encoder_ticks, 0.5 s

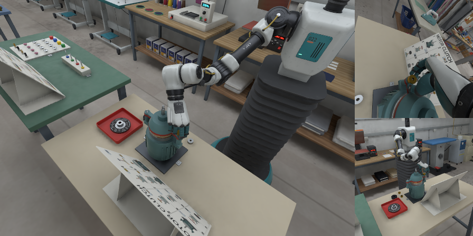R joints 42 26 78 49 -92 -41, 583 -343 221, 0 0 -100, 74 67 0, 24, tips 15 26 124, 24 65 126, 6 65 126, -10 40 66, -21 39 59. Torso joints 374. Base. Camera 1012 -171 770, -64 -28 -71, -48 87 8
2520,2341,2938,2606,996,1586,24,15,26,124,24,65,126,6,65,126,-10,40,66,-21,39,59,374,0,0,2048

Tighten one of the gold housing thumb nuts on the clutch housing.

2520,2341,2936,2607,997,1584,5,18,51,116,22,55,122,6,55,121,-10,40,61,-21,40,56,374,0,0,2048
